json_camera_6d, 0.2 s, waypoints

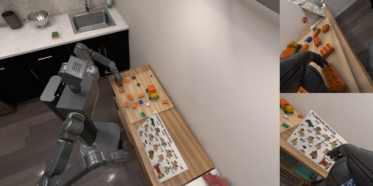R -125 362 856, -2 55 84, 94 -26 20, 81, tips 13 -10 103, 18 89 104, 3 90 105, -11 90 102, -24 88 86. L -215 -99 1517, -2 55 83, -65 -64 41, 68, tips 13 0 104, 20 -80 105, 5 -80 105, -9 -34 55, -18 -33 50. Base. Camera 2068, 2 -55 -83
{"right": {"position": [-0.125, 0.362, 0.856], "rotation": [-0.330, -0.793, 0.512, 0.944, -0.264, 0.198], "gripper": 0.081, "thumb": [0.013, -0.010, 0.103], "index": [0.018, 0.089, 0.104], "middle": [0.003, 0.090, 0.105], "ring": [-0.011, 0.090, 0.102], "little": [-0.024, 0.088, 0.086]}, "left": {"position": [-0.215, -0.099, 1.517], "rotation": [-0.757, 0.535, -0.375, -0.653, -0.638, 0.407], "gripper": 0.068, "thumb": [0.013, 0.000, 0.104], "index": [0.020, -0.080, 0.105], "middle": [0.005, -0.080, 0.105], "ring": [-0.009, -0.034, 0.055], "little": [-0.018, -0.033, 0.050]}, "base": [0.000, 0.000, 0.000]}

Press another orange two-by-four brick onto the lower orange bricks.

{"right": {"position": [-0.125, 0.362, 0.856], "rotation": [-0.330, -0.793, 0.512, 0.944, -0.264, 0.198], "gripper": 0.081, "thumb": [0.013, -0.010, 0.103], "index": [0.018, 0.089, 0.104], "middle": [0.003, 0.090, 0.105], "ring": [-0.011, 0.090, 0.102], "little": [-0.024, 0.088, 0.086]}, "left": {"position": [-0.215, -0.096, 1.522], "rotation": [-0.756, 0.537, -0.374, -0.654, -0.638, 0.406], "gripper": 0.060, "thumb": [0.013, -0.005, 0.104], "index": [0.020, -0.075, 0.105], "middle": [0.005, -0.075, 0.105], "ring": [-0.009, -0.034, 0.055], "little": [-0.018, -0.033, 0.050]}, "base": [0.000, 0.000, 0.000]}
